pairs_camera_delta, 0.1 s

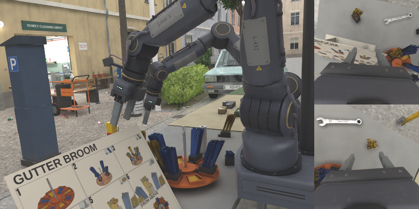R -49 56 1188, -24 87 44, 10 -43 90, 75. L -106 40 776, -31 89 33, 42 -19 89, 59. Base. Camera 473, -6 -98 -18

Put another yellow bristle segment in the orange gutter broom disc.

R: position x=-8 y=+25 z=+36 rotation rx=+4.3 ry=+3.3 rz=-0.3 | L: position x=+0 y=+0 z=+0 | base forward=+0 left=+0 turn_left=+0.0
